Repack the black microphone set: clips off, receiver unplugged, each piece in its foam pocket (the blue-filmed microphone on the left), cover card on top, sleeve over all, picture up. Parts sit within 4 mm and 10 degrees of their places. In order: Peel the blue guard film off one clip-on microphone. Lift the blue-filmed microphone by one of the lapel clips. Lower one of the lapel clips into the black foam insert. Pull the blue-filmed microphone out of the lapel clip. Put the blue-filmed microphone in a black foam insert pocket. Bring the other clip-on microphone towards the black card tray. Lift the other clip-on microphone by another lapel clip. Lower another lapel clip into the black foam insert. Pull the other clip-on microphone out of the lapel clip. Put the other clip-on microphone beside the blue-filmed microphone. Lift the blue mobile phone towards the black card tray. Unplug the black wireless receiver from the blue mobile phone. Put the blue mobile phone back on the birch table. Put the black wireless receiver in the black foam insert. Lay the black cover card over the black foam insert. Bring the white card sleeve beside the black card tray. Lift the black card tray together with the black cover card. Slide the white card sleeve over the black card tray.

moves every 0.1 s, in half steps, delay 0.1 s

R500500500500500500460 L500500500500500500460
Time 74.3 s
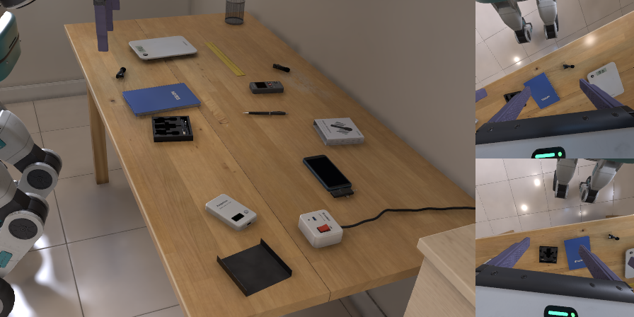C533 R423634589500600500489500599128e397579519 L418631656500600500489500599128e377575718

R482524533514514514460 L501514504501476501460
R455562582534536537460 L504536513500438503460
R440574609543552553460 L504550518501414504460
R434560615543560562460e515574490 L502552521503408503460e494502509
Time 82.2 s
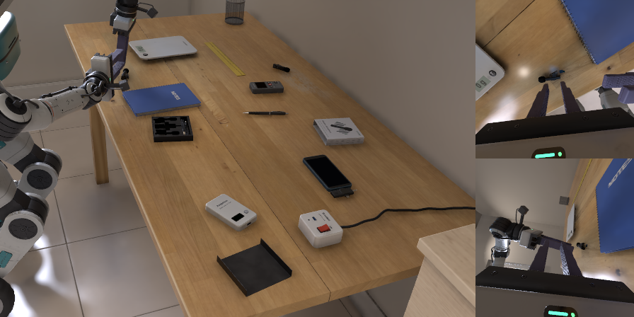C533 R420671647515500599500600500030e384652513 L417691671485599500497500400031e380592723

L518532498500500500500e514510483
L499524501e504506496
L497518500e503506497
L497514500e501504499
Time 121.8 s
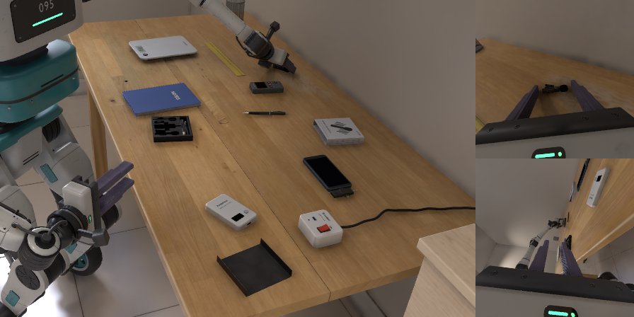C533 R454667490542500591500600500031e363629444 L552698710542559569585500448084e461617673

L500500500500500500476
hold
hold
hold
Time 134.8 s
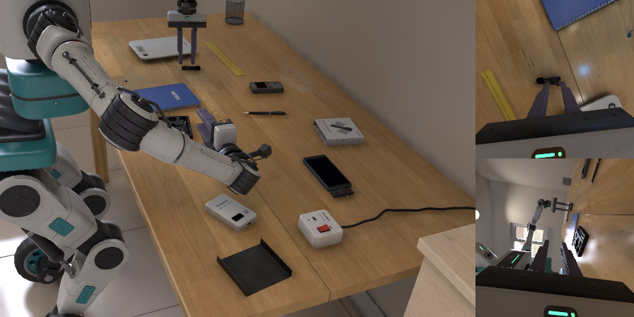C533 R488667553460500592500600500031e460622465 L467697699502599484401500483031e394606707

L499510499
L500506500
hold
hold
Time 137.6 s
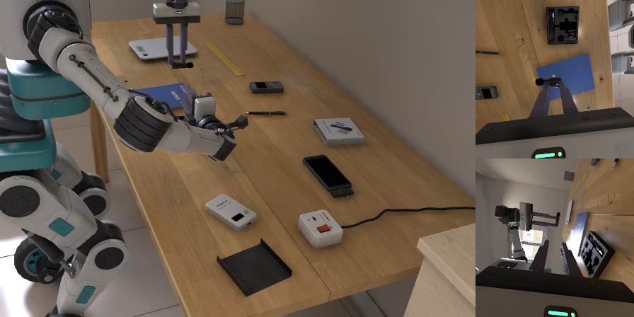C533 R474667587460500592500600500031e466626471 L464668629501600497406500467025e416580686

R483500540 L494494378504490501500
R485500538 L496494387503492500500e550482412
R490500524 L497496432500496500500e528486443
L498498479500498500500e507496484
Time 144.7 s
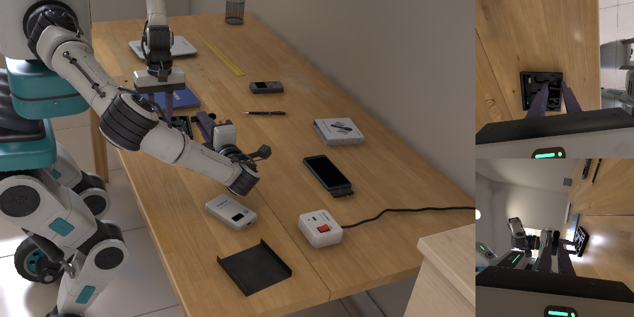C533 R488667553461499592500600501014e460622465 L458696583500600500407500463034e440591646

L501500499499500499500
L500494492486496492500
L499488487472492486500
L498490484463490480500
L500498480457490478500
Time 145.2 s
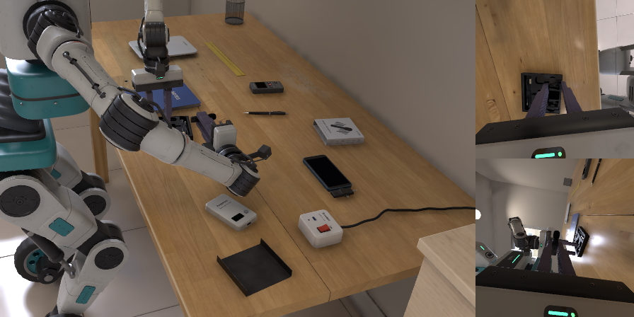C533 R488667553461499592500600501014e460622465 L458694581508599486409502459034e437589655

L497500477456490479500e482502558
L493498479455490480500e481548579
L493496479455490480500e470620611
Re500498500 L497496480455490478500e451656612
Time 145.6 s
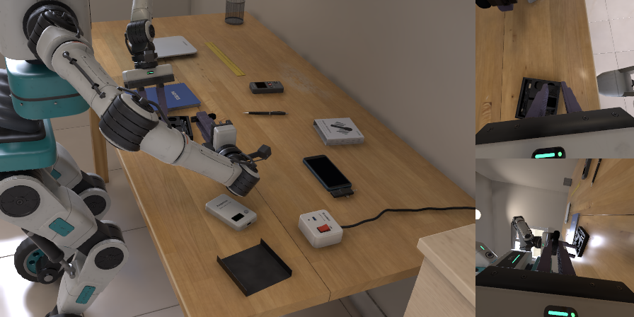C533 R488667553461499592500600501014e460622465 L457694576526586456412501452034e432601673

L501500487462490479500
L503508494479494487500
L503516500
L501516501
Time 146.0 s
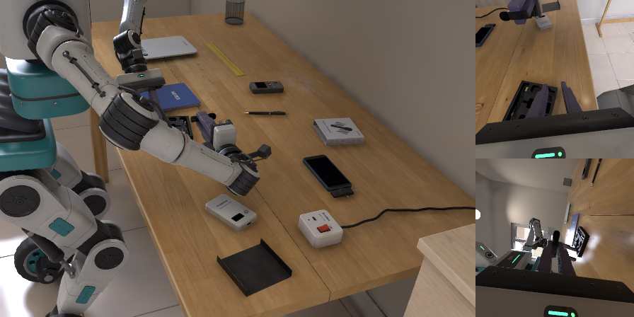C533 R488667553461500592500600501014e461621465 L457695574538571440415500447034e424621684

L500512503e492520506
L499506504e489520509
L497502506e489514509
L494500506
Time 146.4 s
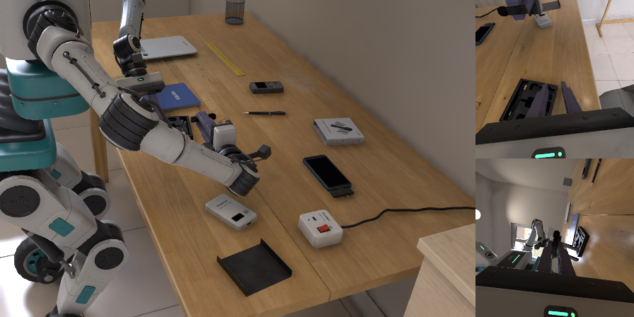C533 R488667553461499592500600501014e461622465 L457697575538571440415500447034e421625686

L496500504
L496500504
hold
L503500500
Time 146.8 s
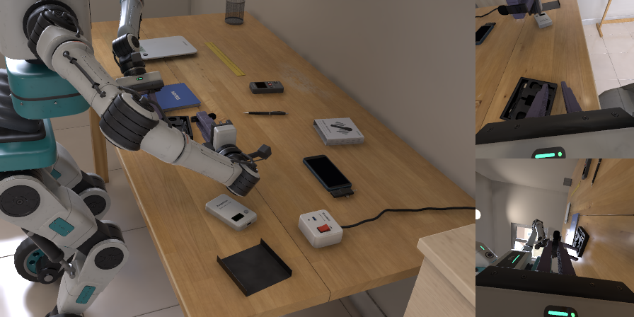C533 R488667553461499592500600501014e461622465 L456697576538571440415500447034e420625687

L507500499
hold
L499500501
L496500504
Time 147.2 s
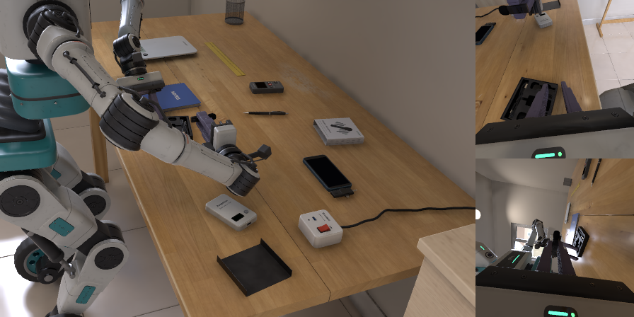C533 R488667553461499592500600501014e461622465 L457697576538571440415500447034e421625686

L496500504
hold
hold
L500484497
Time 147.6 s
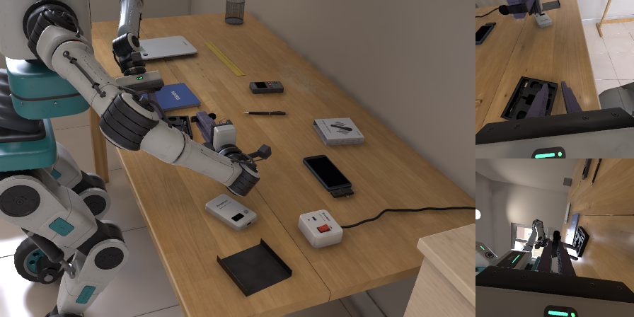C533 R488667553461499592500600501014e461622465 L456697576538571440415500447034e420625687

L500468494503500503500
L500454494514506508500
Re500498500 L499448499528514514500e553352443
L499446501534516517500e543336428
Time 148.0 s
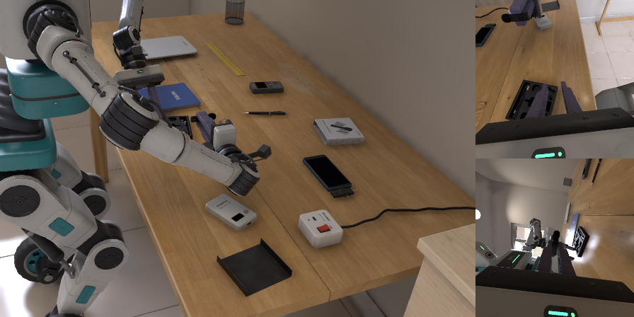C533 R488667553461499592500600501014e461622465 L456691575535574443414500448034e424616685

R489500526 L500432503535512518540e521356428
R469500574 L501410501535506518540
R455498605499500499500 L503398508538502518540
R453500611 L507396521540502520540
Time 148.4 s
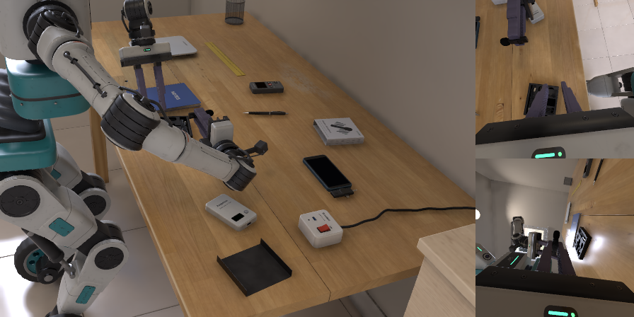C533 R483667564460499592500600501014e462622466 L457672576519592466410502456044e430580666

R454500612 L516418547537502520525
R454500612 L533460580531504517500
R453500613 L547494603526504514500
R453500613 L550510609523504511500
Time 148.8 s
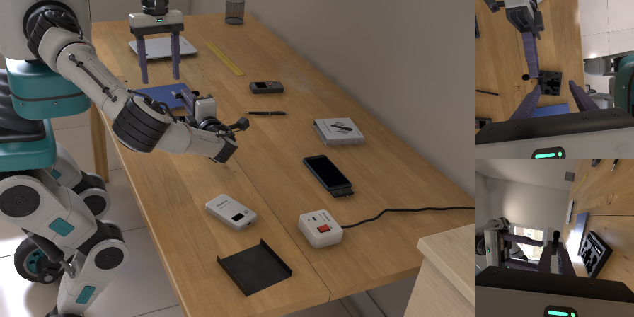C533 R472667589460500592501600501014e467628473 L462658589505599490409501459080e429575664

R465500586499500499500 L539512583517502508500
R483500540 L519508541
L504504510503500500500
hold
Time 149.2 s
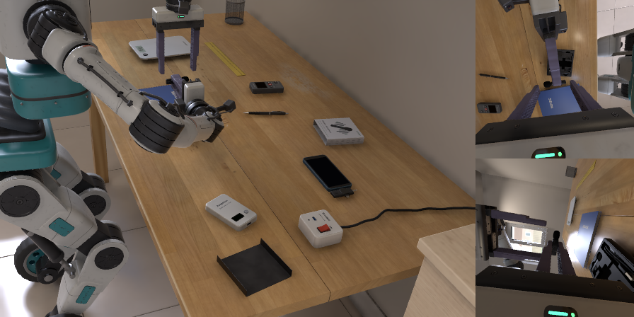C533 R466666603460500592501600500014e471631479 L468659603500600499408499460080e429577666

hold
L500514500
L500526500501498499500
L499528499
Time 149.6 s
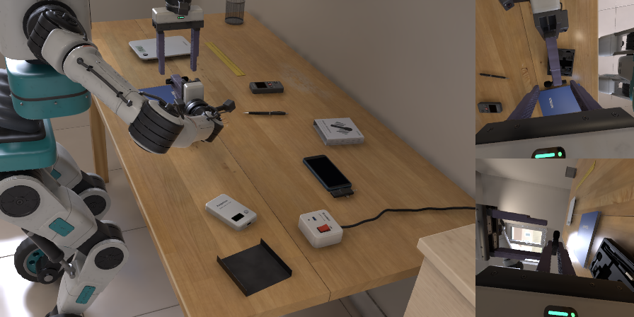C533 R466666603460501592501600500014e471631478 L468662604500600500408500460080e429578666

L499524499
L500516500
L501510501
hold
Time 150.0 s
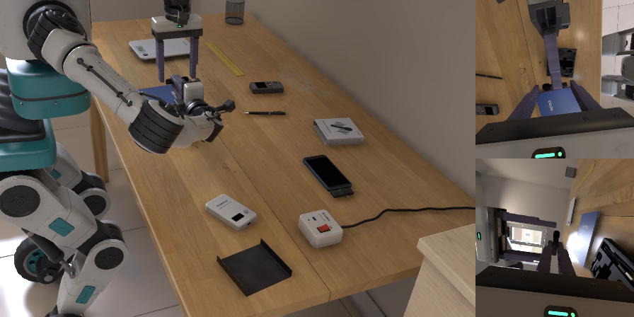C533 R466667603460501592501600500014e471631478 L468666603501600501408501460080e430580665

L500502500
L500500500500500500480
hold
hold
hold
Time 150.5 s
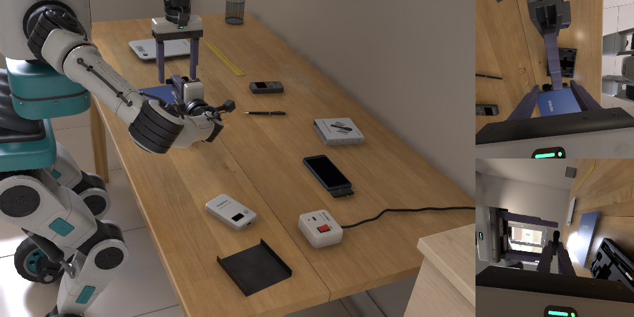C533 R466666603460501592501600500014e471631478 L468667604500600501408501460077e430580665

hold
hold
hold
L500500500500500500493
L500500500500500500504
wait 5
R500500500500500500514
hold
hold
hold
hold
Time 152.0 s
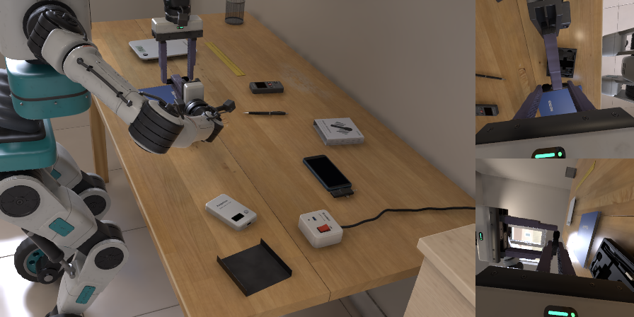C533 R466666603460501592501600500018e471631478 L468667603500600500408500460066e430580665

hold
R507500484
R520498455
R521498450 L500500500
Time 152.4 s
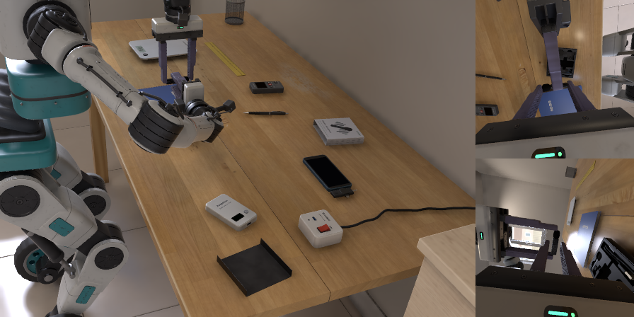C533 R467667602460501592501600500028e470631478 L468667604500600500408501460066e430580665

R511500474
hold
hold
hold
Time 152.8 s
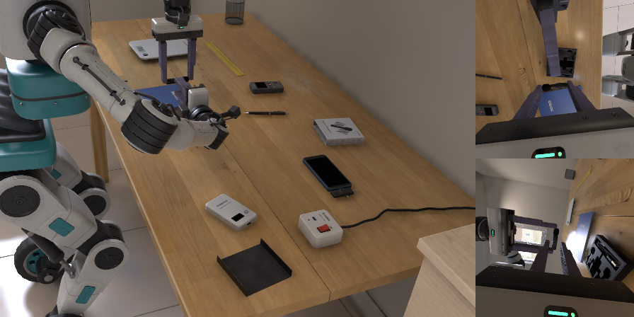C533 R470666595460501592501600500028e468629474 L468667604500600500408501460066e430580666

R525500455497504500500 L497510480500504500500
R556504412489510497540e470458456 L494520463500508500500
R589512416472526492540 L494522455500510500500
R609518441453542488540 L494522458500510500500
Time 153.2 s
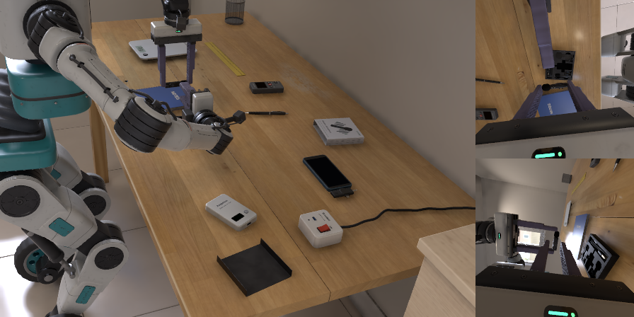C533 R476667586464505593502600496028e465625469 L467669599500600501407500463066e432581662

R609520458449546486540 L494520463499510499500
R599518468452542486540 L496516470499508499500e508502474
R590516471455540489532 L496514473500506500500
R582510474460538489500 L496512476500504500500
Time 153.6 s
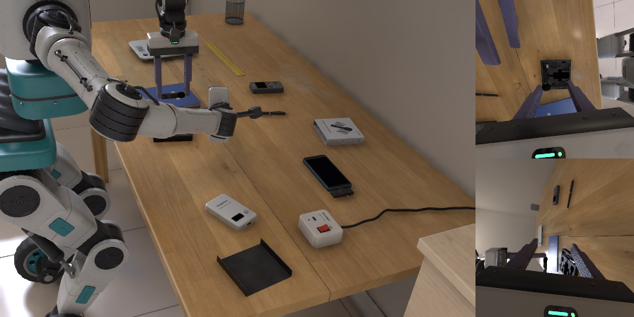C533 R501671575500544590504589456107e456613461 L466673591500600501405501470066e435583654

R572508476466534489500 L497512477499504501500
R566510476467530490500 L497512480499506501500
R568510474466530492500e524478518 L497510480499506499500e504508493
R575510470462534490500 L498512479499504499500e506506483
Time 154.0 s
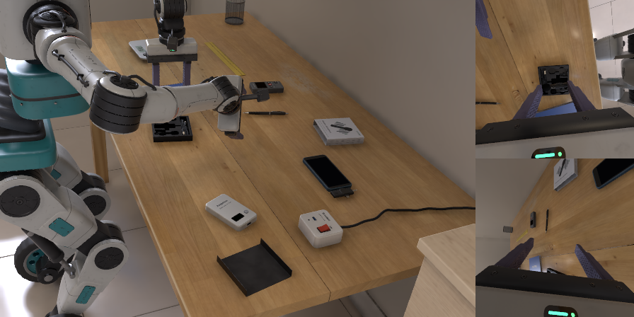C533 R517673570524565572497575433109e459609463 L465676586500600500404500474066e437586651

R582510466459538488500 L497514480500504500500e507508479
R586510461456542488500 L497514480500504500500
R600510453449548486500 L497518477500506500500
R617508444439556482500 L497522477500506500500
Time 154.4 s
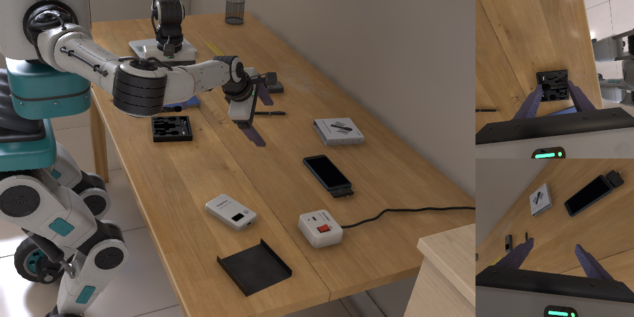C533 R535675562547580538481551416109e471604474 L465679581500600500403500477066e439588646

R621506440435560481500e590474642 L498524482500504500500
R611502444436558482500 L499524487500502500500
R594500450443550483500 L499522490499502499500
R575512459453542488500 L499520496
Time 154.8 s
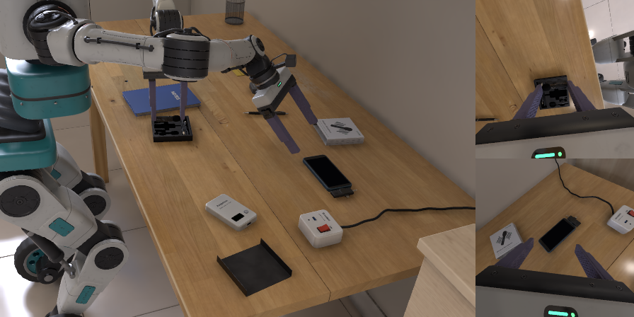C533 R558676552561578484453520414109e485601498 L464684578500600500402500480066e440590643

R563518464460536489500 L499518499
R541534476470526490500 L500520500
R517556489484512496500 L500522500
R503554494493504499500 L500516500
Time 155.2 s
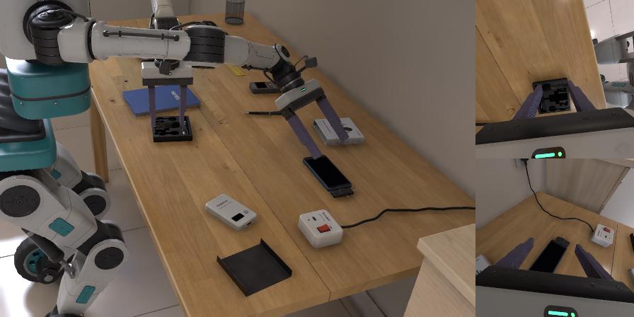C533 R573681544558561446431501428109e490612528 L464689577500600500402500480066e440593642

R499528496 L500508500
R497508500500500500500
hold
hold
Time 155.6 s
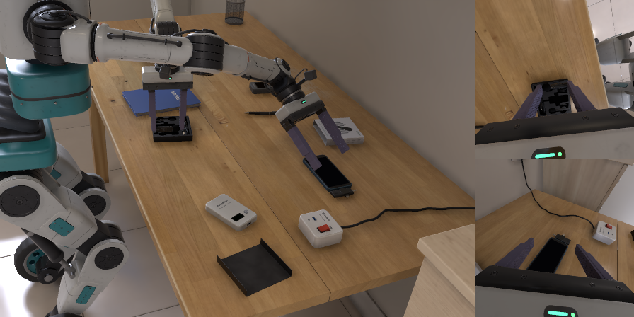C533 R573686544558560444430500428109e490614530 L464691577500600500402500480066e440594642

R500502500
L499500501
L496506513501502501500
R500500500 L494512520
L496514513
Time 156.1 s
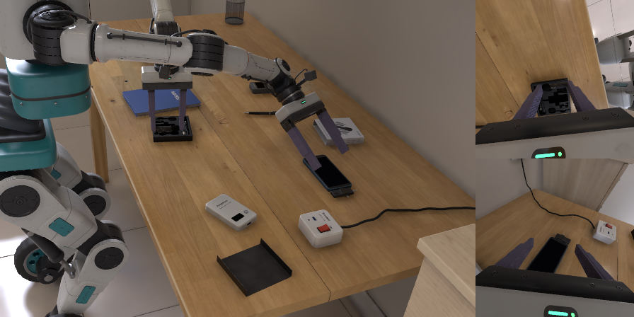C533 R573686544557560444430500428109e490614530 L464692579500600500402500481066e440594644

L499514504
L500512500
L500510500
L500510500
